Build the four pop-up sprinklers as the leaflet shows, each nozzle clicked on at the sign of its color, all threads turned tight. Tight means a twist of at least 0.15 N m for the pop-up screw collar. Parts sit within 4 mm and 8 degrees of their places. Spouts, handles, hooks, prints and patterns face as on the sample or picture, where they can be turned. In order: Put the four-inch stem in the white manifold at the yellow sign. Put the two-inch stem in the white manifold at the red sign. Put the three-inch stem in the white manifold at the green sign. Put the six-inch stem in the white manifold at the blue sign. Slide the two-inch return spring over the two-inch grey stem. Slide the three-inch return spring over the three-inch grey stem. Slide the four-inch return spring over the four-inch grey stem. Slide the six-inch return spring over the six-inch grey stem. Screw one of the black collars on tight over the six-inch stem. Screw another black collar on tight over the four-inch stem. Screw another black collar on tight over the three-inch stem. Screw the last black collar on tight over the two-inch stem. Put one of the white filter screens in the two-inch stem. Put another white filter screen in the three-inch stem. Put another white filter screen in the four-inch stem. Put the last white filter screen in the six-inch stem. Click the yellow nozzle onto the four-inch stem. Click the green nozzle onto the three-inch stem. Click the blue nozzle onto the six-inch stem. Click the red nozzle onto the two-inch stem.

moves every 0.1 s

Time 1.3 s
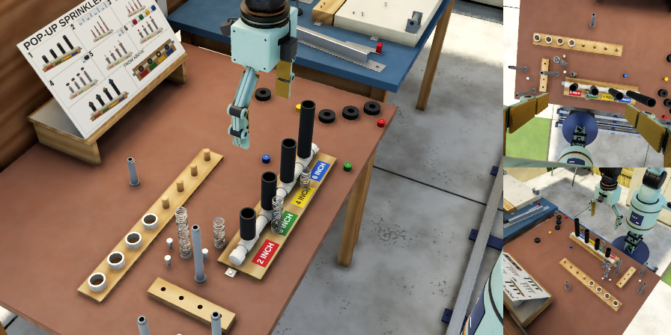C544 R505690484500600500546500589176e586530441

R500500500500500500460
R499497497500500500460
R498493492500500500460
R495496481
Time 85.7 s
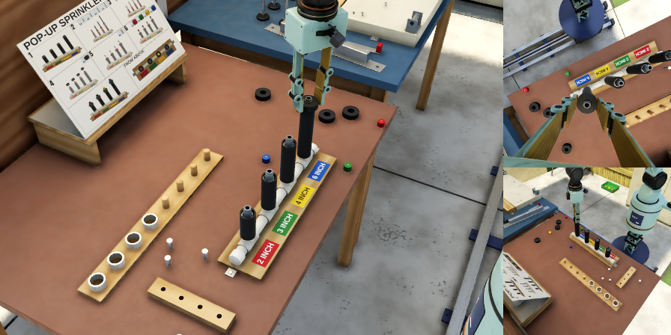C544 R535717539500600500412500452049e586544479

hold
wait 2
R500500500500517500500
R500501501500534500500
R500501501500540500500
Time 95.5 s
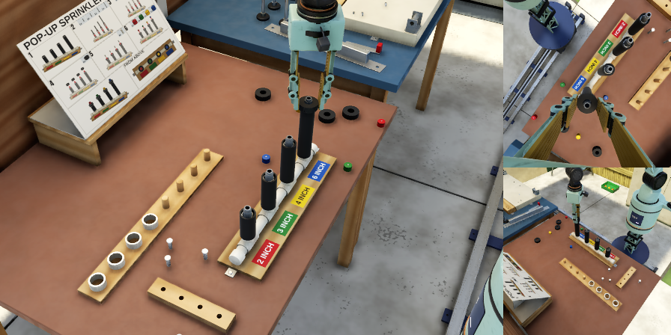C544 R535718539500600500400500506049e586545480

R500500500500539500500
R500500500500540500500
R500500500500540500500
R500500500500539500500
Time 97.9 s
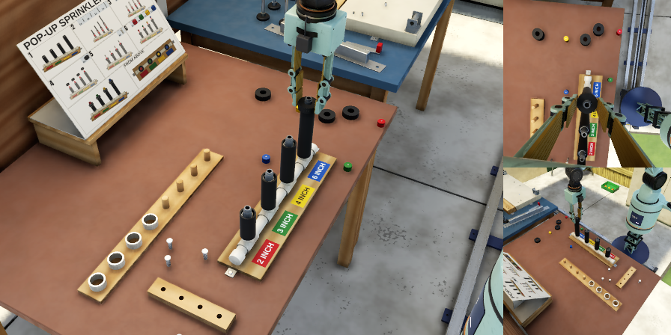C544 R535718539500600500581500442049e585545480

R500500500500539500500
R500500500500532500500
R500500500500523500500
R500500500500518500500
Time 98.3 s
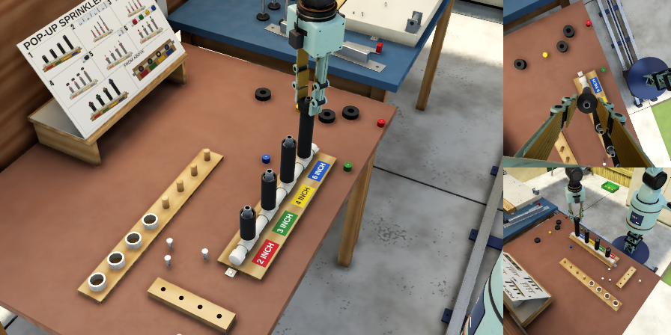C544 R535718539500600500548500412049e586545480

R500500500500517500500
R500500500500517500500
R500500500500517500500
R500500500500517500500
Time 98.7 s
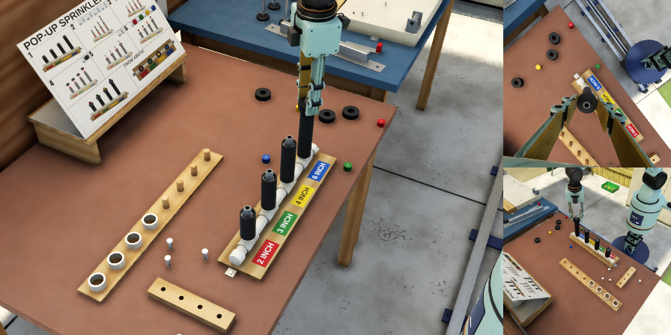C544 R535718539500600500524500403049e586545480

R500500500500517500500
R500500500500517500500
R500500500500518500500
R500500500500497500500
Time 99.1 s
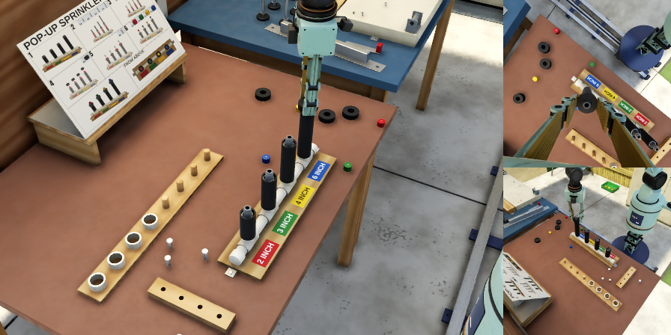C544 R535718539500600500505500400049e586545480

hold
hold
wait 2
R500500500500501500500
R500500500500503500522
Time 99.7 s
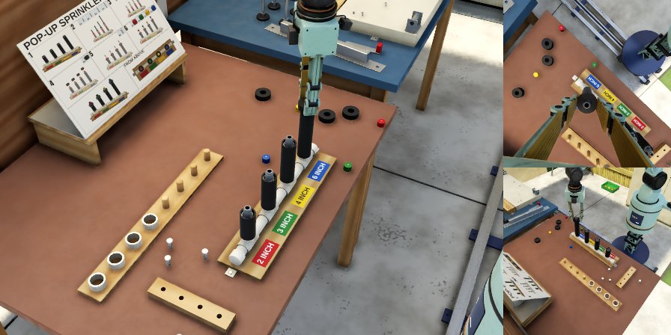C544 R535718539500600500512500401048e586545480

hold
hold
hold
hold
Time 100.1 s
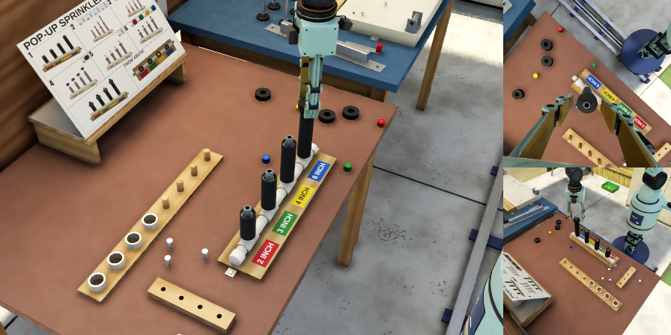C544 R535718539500600500510500401071e586545480

hold
R500498500
R500489500
R500480500
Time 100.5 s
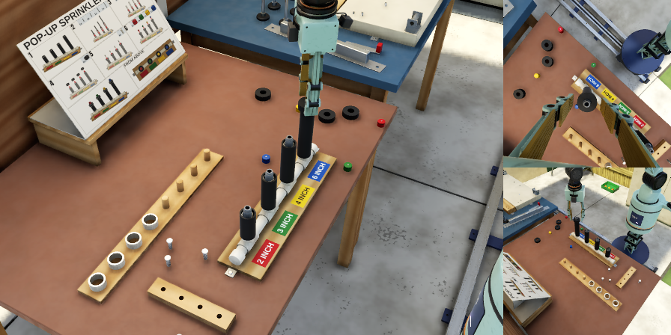C544 R535715539500600500510500401071e586544479

R501475501500497500503
R503477504500492500500
R508486511500486500500
R513496518500480499500
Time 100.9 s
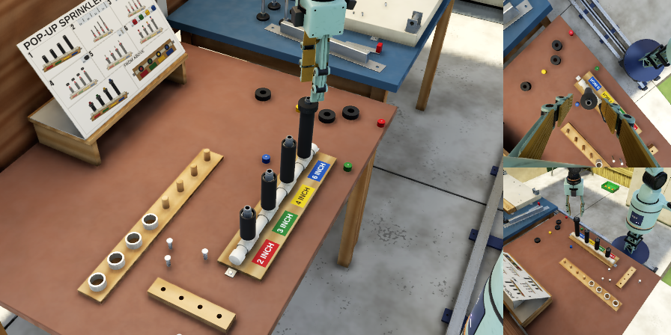C544 R537707542500600500526500404074e591540476

R518506526500474499500
R521511530500469500500
R522515531500467500500
R521518530500467500500
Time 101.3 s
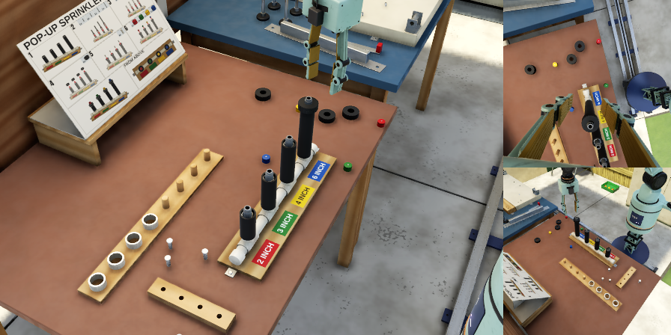C544 R546712555500600499568499426074e594544485

R520520530501467500500
R520521529502467500500
R519522528502467500500
R519523528502467499500
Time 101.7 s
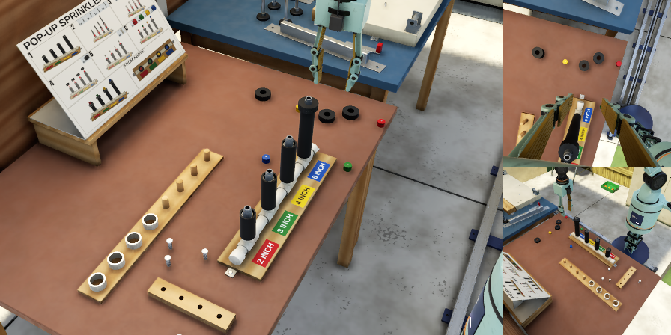C544 R555722568499600499595500469074e595551497

R519523528502467499500
R518524527501467500500
R518524527501467500500
R518524527502467500500
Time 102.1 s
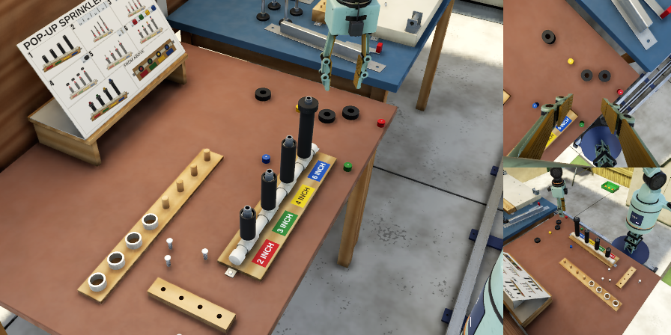C544 R563732580500600498598501520074e597559509

R518524526502467500500
R518525526502468500500
R517527525502468500500
R516528523502467500500
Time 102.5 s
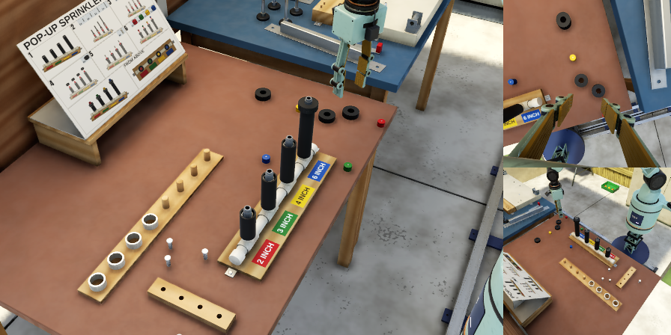C544 R571744592499600499576501565074e600568520

R514531521502467500500
R512534518502467500500
R509535512502469500500
R505533508502472500500
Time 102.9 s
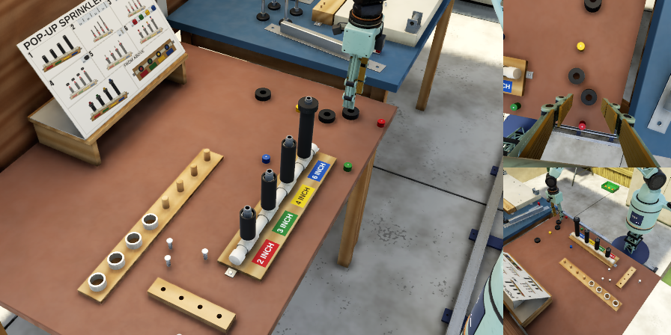C544 R575758599499600499537502593074e601580530

R501524504502480499500
R500514501502489499500
R500505499501495500500
hold
